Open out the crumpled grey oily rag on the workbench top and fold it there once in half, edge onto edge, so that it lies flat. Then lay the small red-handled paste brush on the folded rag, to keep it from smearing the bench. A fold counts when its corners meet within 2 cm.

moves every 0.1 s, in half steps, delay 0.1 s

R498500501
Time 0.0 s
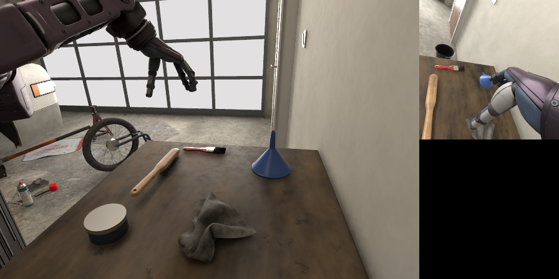C523 R474529389500600500585500553081t513490603i518589604m503590605r489590602l476588586e423505321

R497500503
R496502507503500503500
R492502514508500508500
R488506524516502517500
R483506533523502523500
R478508544530504528500
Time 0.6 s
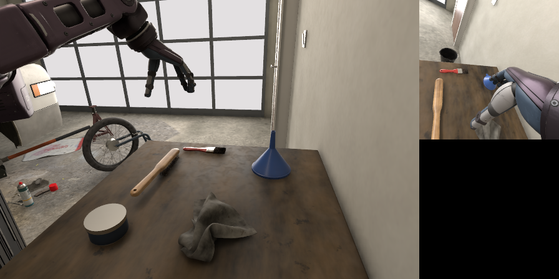C523 R472530393491599509585503553081t513490603i518589604m503590605r489590602l476588586e423505321

R474504551538508537500
R472500559544510545500
R473492563550514552500
R479482567555520560500e511508507
R485472566559526567500e513512507
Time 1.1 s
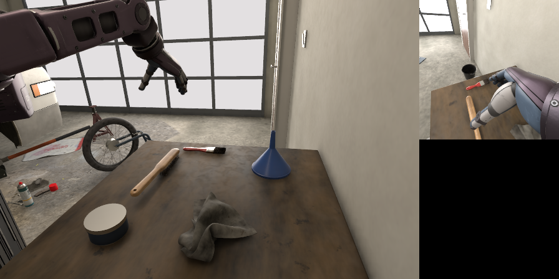C523 R465529408459579546586517548081t513490603i518589604m503590605r489590602l476588586e425505323

R497462565563532574500e513512507
R516452558566538581500e511510507
R537448549568546590500e513512507
R561450536569552599500e513516507
R586460518570558605500e512520509
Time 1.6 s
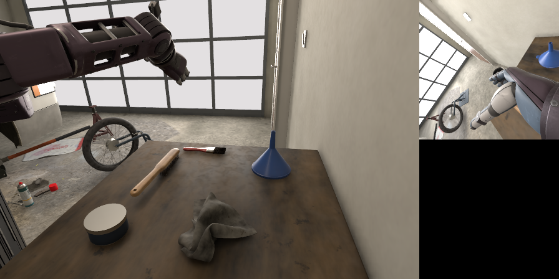C523 R471516422451507587576552539081t513490603i518589604m503590605r489590602l476588586e428508325

R612476498568564611500
R633502475567570617500
R645534451566576620500
R647574427563580624500
R639612404562584626500
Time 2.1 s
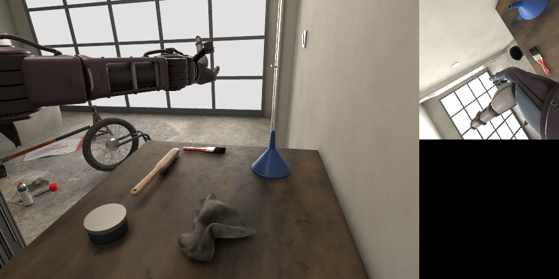C523 R505517414532446578531583545081t513490603i518589604m503590605r489590602l476588586e431513328

R617650386560586627500
R585682373558588627500
R547704366554590626500e492546500
R509708370553592621500e490540499
R489656406546584603500e498534508
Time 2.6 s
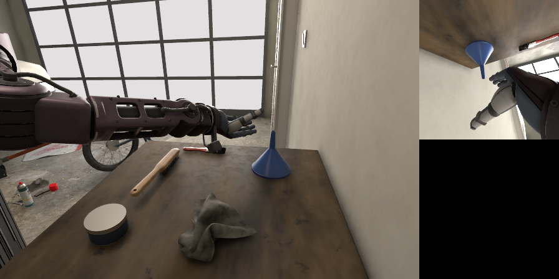C523 R525561382600501506494564576081t513490603i518589604m503590605r489590602l476588586e430523329

R484582457536564577500e503536513
R488522491531548558500e506532516
R485508486535548555500e503528513
R476516457546560562500e498524506
R466526433557572568500e491514496
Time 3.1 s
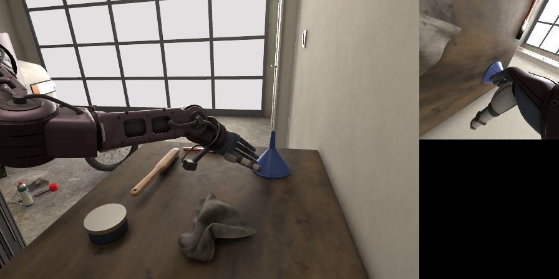C523 R521575372577558472507536593081t513490603i518589604m503590605r489590602l476588586e430530331

R458524431560574569500e488510491
R455516443558568565500e488508491
R457506460553558557500e489510493
R460500473547548549500e491506494
R464494480541540542500e491506494
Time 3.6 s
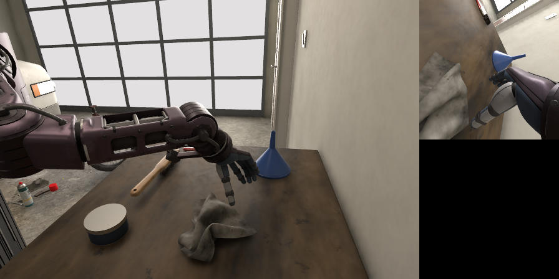C523 R508580359518597485549504587081t513490603i518589604m503590605r489590602l476588586e427532329

R471492486533532533500
R477490492525524525500
R485492496516516519500
R490494497510508511500
hold
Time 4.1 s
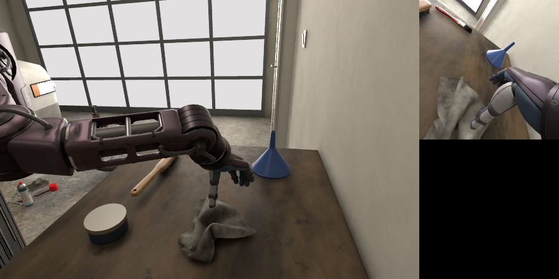C523 R504579358500600500561500579081t513490603i518589604m503590605r489590602l476588586e426532328

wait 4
R497498503
hold
R497498503
hold
hold
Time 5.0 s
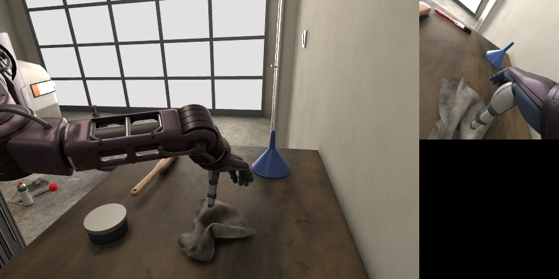C523 R504579358500600500562500579081t513490603i518589604m503590605r489590602l476588586e426532327

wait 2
Ri501500500r500489501l500497502
Rm501500500r500467495l501480506
Ri502500500m502500500r501449473l505453495
Rr502457459l506449471
Rr502479460l504468461
Rr501495481l501491471
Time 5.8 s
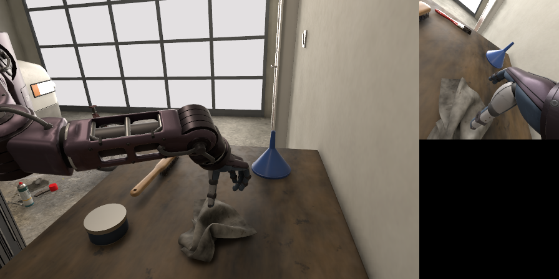C523 R504579358500600500562500579081t513490603i520589604m505590605r491535570l482534572e426532327

Rl500501487
Rt500502501i500498501m500498500r500500497
R498504501500496500500t500512501i500485501m500488500
R498510501500490500500i500486501
R500518500500482500500t500513500i500489500m500488500
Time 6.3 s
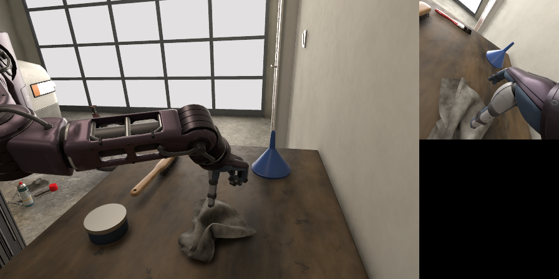C523 R504579358500600500559500580067t513499605i520576606m505580605r492534556l482533551e426533328

R500526500498474499500t500511500i500491500m500488500
R502532501498470499500t500514500i500489500m500488500
R500534500498468499500t500512500i500490500m500488500
R499528502500472500500t500505500i500495500m500495500
R499520502500478500500t500503500i500496500m500495500
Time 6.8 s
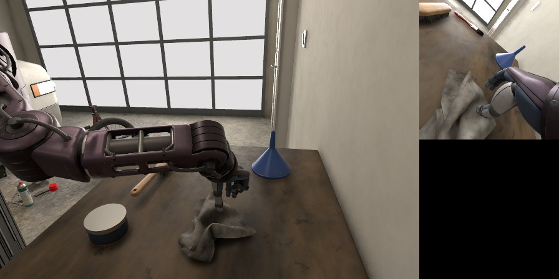C523 R504586358500600500542500591037t513515605i520564606m505565605r492534556l482533551e432537336

R499512502500488500500m500498500l500500499e516496519
Rt501515497i499491498m500492498r500500498l500500498
Rt500502499i500498499m500498499r500500499l501500500
Rt500499500i500502500m500501500r500500501
Ri501504501m500503501r500500501l500500501
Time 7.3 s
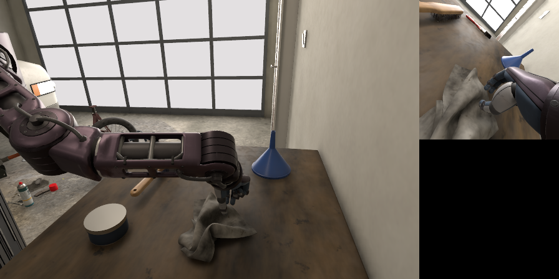C523 R504588358500600500535500594023t513522603i519558605m505559604r492533555l482533550e433537338

R498500501
R498504501
R498508501
R496512501
R496512501501500498500
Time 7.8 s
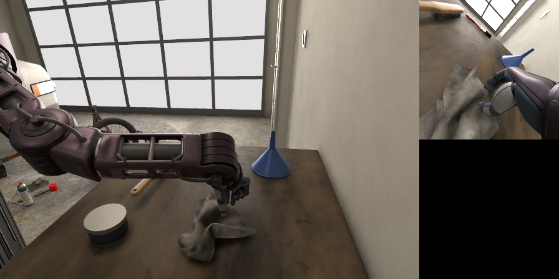C523 R504589358500600500535500594030t513518604i520561606m505561605r492533556l482533550e434538339

R498512501
R498510501
R497510503
R498512501
R498512501502498501500
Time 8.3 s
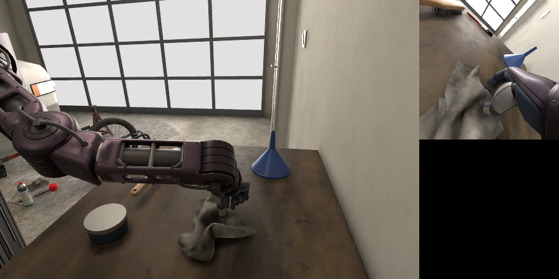C523 R504592358501600500535499594030t513518604i520561606m505561605r492533556l482533550e433539340

R498512501
R498498501500500500500
hold
hold
hold
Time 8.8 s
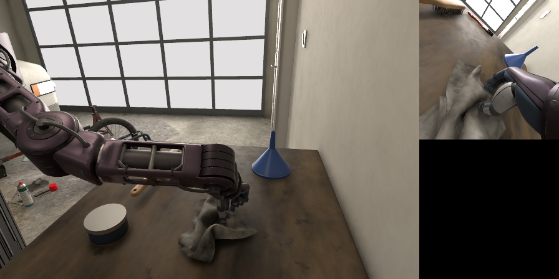C523 R504593358500600501534499594030t513518604i520561605m505561605r492533556l482533550e434539340

hold
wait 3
R498502501
R498504501i499501499
hold
Ri499501500
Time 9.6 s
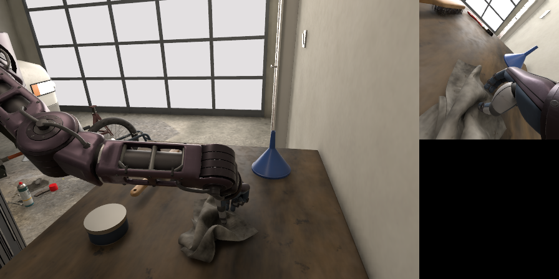C523 R504593358501600501534499594030t513518604i520561605m505561605r492533556l482533550e434539340

hold
Rt500501500i500501500m500499500
Rt500508499i500497500m500496499r500500499l500500499
R497504503t501514497i500494499m500493498r500500497l501500498
Ri500495499
R498506501i500496499l501500498
Rt500503500i500497500m500498500r500500498l501500498
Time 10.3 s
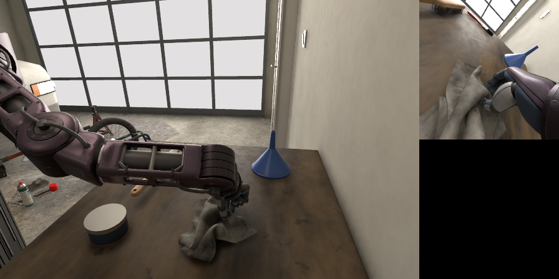C523 R504594358501600501534499594013t514530602i519557604m505555603r492533553l482533548e434539341

Rt500500501r500500498
Rr500500498l500500498
R496506501t500501500i500498500m500498500r500500498l500500498
Ri500498500r500500498
Ri500498500r500500498l500500498
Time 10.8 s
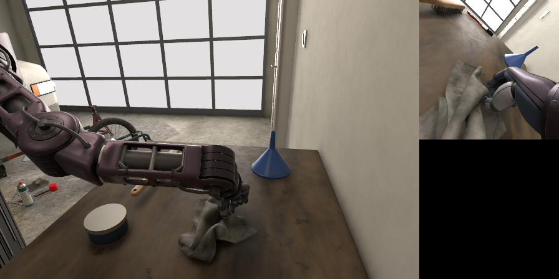C523 R504594358501600502535498594009t514532602i519554604m505552603r492533550l482533545e434539341

R498506499m500499500r500501498
Rl500501499
Rl500501499
Ri500499500m500499500r500501499
R498498499500500500500t500501500l500501499
R496488499498500501500
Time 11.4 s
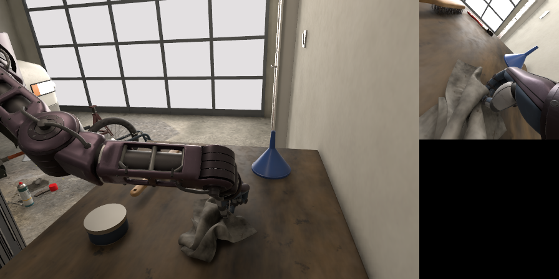C523 R504594358501600502534498594007t514532602i519553604m505551603r492535548l482534543e434539341

R493472494i500499500r499501499
R490446491496498501500i500499500m500499500e492468469
R487424486e489458462
R484412481t499501500r500501500e488446458
R483412477i500499500e486444459
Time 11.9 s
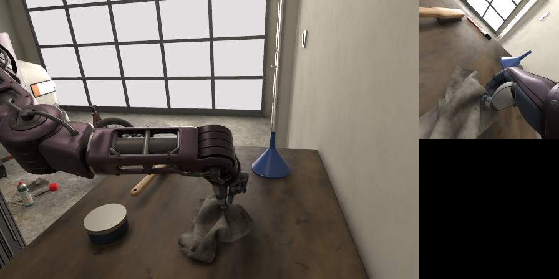C523 R503581355500600499534501594005t514533602i519552604m505550603r491536547l482535543e432532333

R482414475e485440461
R482420475t500501500m500499500
R485434479i500499500
R488452484t500501500
R493474494t500501500m500499500
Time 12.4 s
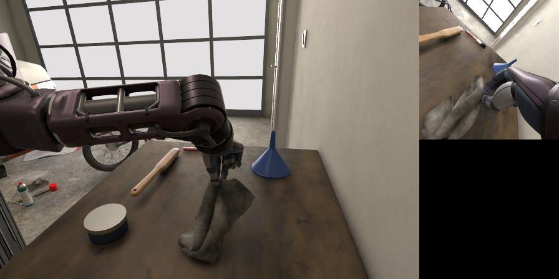C523 R499564349500600499534500594003t513534602i519551604m505549604r492536547l482535543e428521326

R496490499i500499500
Rt500501500m500499500
Rt500501500m500499500
Ri500499500
Rt500501500m500499500
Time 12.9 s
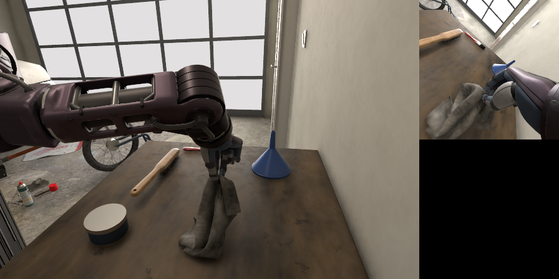C523 R499563349500600500534500594001t513535602i519550604m505548604r492536547l482535543e428521326

Rt500501500i500499500m500499500
Rt500502500i500499500m500498500
hold
Ri500499500
Rt500502499i500498500m500498499
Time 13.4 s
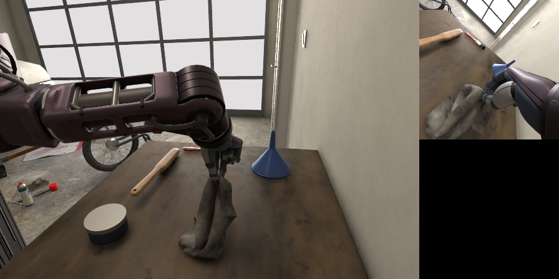C523 R499563349500600500534500594000t513536603i519549604m505547604r492536547l482535543e428521326

hold
hold
Rm500498500
hold
hold
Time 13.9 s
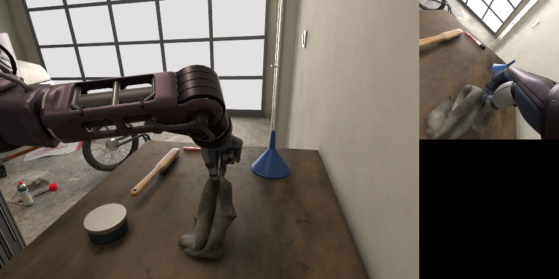C523 R499563349500600500534500594000t513536602i519548604m505546604r492536547l482535543e428521326

Rt500503499i500499500
hold
hold
hold
hold
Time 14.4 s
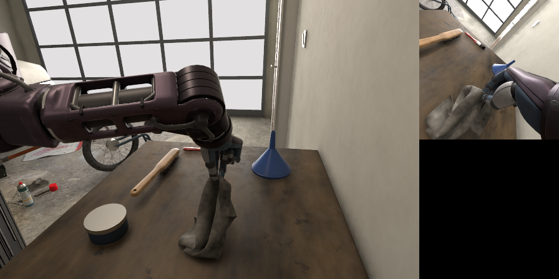C523 R499563349500600500534500594000t513536602i519548604m505546604r492536547l482535543e428521326

hold
hold
hold
R497482505
R493462511
R493438527500502500500e499478496
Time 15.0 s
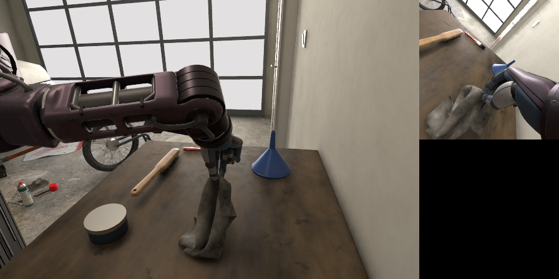C523 R499561349500600500534500594000t513536602i519548604m505546604r492536547l482535543e428520326

R492430546e504480501
R496440569500500500500e510486509
R500458587502496501500e520494520
R502474596e528498526
R504478594500496500500e529498530
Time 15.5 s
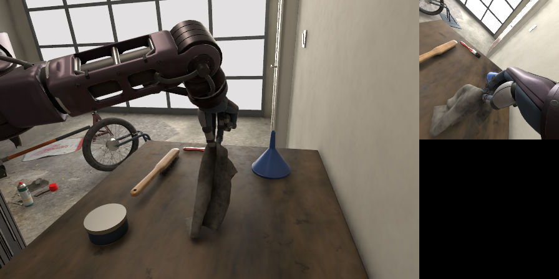C523 R499549363500600500533500594000t513536602i519548604m505546604r492536547l482535543e431517328

R502484579e526498527
R499488558500498500500e518494519
R498494531
hold
hold
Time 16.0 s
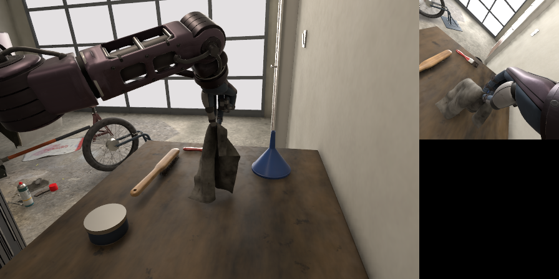C523 R499546377499600500532501595000t513536602i519548604m505546604r492536547l482535543e434516332

hold
hold
R497498503
hold
hold
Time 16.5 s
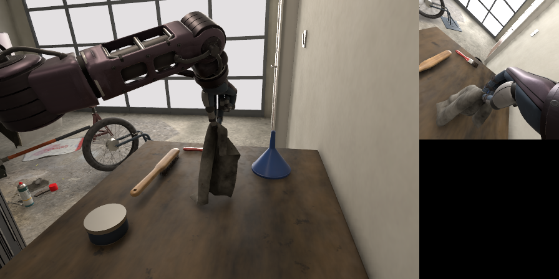C523 R499546377499600500532500595000t513536602i519548604m505546604r492536547l482535543e434516332

hold
hold
hold
hold
hold
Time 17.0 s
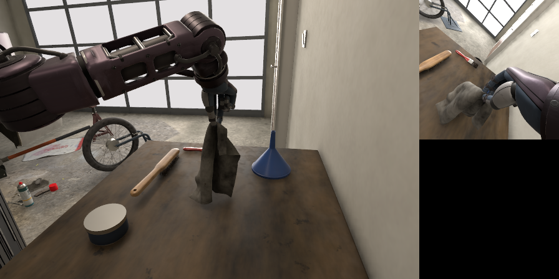C523 R499546377499600500532500595000t513536602i519548604m505546604r492536547l482535543e434516332

hold
hold
hold
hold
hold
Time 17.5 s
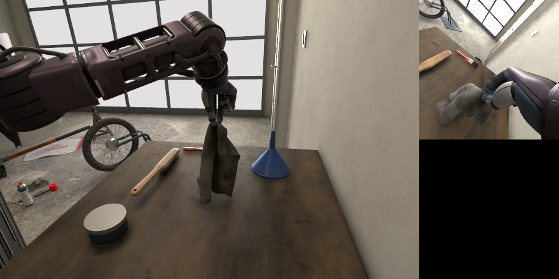C523 R499546377499600500532500595000t513536602i519548604m505546604r492536547l482535543e434516332

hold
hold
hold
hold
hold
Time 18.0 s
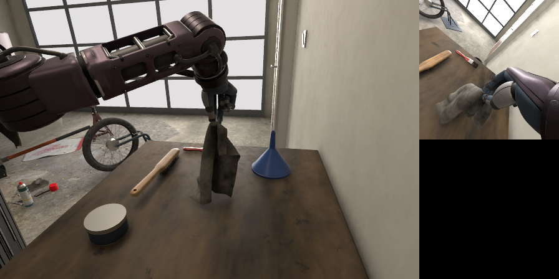C523 R499546377499600500532500595000t513536602i519548604m505546604r492536547l482535543e434516332

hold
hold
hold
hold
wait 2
R498488516501496498500
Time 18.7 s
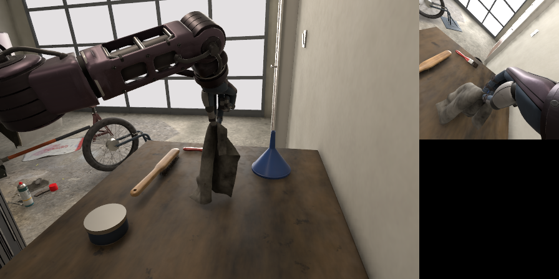C523 R499546377499600500532500595000t513536602i519548604m505546604r492536547l482535543e434516332

R498478524501494498500
R498484499501494498500
R500500459500496500500
R501522426
R500536411502502499500
